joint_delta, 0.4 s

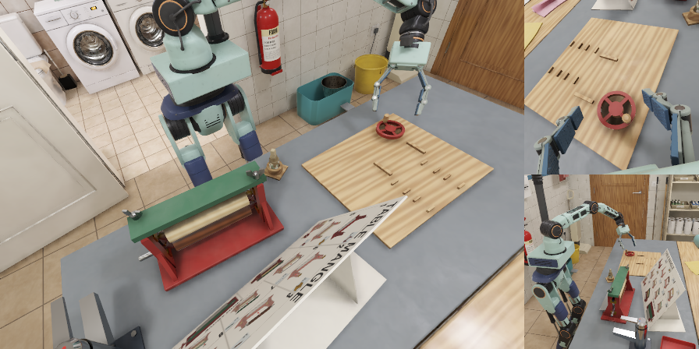R joints -62 74 -2 46 -38 81 126, 472 447 914, 43 -52 -74, -77 -63 0, 106. Torso joints 428. Base. Camera 848 -196 1407, -60 27 -75, 52 85 -11

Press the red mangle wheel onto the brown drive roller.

R502536495496498468511492 B500500500
